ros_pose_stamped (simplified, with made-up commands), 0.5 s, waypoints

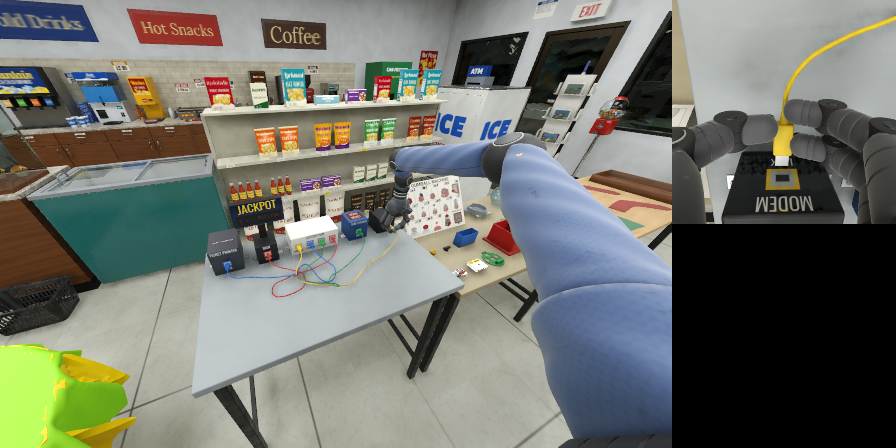R 949 -517 51, -4 5 -100, -12 99 5, 6, tips 0 -16 159, 15 9 161, -15 16 160. Base. Head -14 33. Camera 146 -28 686, 81 -20 -55, -24 -97 0
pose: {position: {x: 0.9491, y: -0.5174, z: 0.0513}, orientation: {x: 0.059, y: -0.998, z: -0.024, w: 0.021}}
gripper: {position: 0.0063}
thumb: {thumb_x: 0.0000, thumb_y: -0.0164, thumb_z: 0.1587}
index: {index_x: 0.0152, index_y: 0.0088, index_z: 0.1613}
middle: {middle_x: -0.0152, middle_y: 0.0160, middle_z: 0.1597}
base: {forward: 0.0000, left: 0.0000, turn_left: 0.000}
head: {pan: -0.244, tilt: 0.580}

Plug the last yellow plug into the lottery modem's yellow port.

pose: {position: {x: 0.9560, y: -0.5159, z: 0.0504}, orientation: {x: 0.060, y: -0.998, z: -0.020, w: 0.017}}
gripper: {position: 0.0000}
thumb: {thumb_x: 0.0000, thumb_y: 0.0087, thumb_z: 0.1405}
index: {index_x: 0.0152, index_y: -0.0140, index_z: 0.1460}
middle: {middle_x: -0.0152, middle_y: -0.0056, middle_z: 0.1476}
base: {forward: 0.0000, left: 0.0000, turn_left: 0.001}
